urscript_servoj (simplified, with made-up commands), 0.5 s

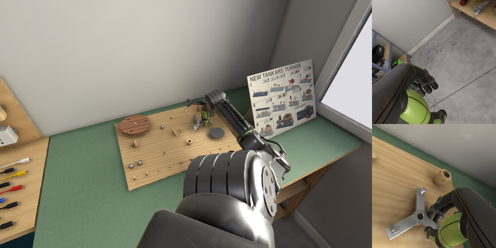R joints -30 45 58 84 32 -68 28, 196 -758 35, 0 -1 -100, 36 -93 1, 13, tips 15 33 124, 23 61 126, 6 60 125, -9 40 60, -20 39 54. L joints -47 58 93 132 68 -109 41, 221 532 285, 1 1 -100, -71 -71 -1, 41, tips 15 -19 124, 21 -75 125, 4 -75 125, -13 -75 121, -28 -76 109. Torso joints 466. Base. Head -70 40. Camera 48 -80 595, 26 -72 -64, -94 -34 0
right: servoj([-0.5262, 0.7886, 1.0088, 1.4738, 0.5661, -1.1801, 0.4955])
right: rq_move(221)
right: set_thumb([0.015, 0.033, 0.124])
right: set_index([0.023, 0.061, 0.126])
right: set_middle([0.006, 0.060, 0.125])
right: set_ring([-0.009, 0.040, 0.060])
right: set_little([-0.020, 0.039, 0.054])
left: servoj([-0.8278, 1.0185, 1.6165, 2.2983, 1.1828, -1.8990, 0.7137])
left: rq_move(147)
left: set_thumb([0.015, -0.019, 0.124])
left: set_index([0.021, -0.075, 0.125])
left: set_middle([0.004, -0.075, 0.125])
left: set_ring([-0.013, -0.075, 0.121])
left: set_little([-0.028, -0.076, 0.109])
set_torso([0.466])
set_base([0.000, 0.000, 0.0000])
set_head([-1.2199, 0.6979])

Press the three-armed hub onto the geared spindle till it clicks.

right: servoj([-0.5681, 0.8259, 1.0631, 1.5175, 0.6038, -1.2462, 0.5071])
right: rq_move(254)
right: set_thumb([0.017, 0.051, 0.118])
right: set_index([0.022, 0.052, 0.123])
right: set_middle([0.005, 0.052, 0.121])
right: set_ring([-0.010, 0.041, 0.058])
right: set_little([-0.021, 0.040, 0.052])
left: servoj([-0.8273, 1.0214, 1.6195, 2.2968, 1.1848, -1.9021, 0.7139])
left: rq_move(148)
left: set_ring([-0.012, -0.075, 0.121])
left: set_little([-0.028, -0.077, 0.109])
set_torso([0.465])
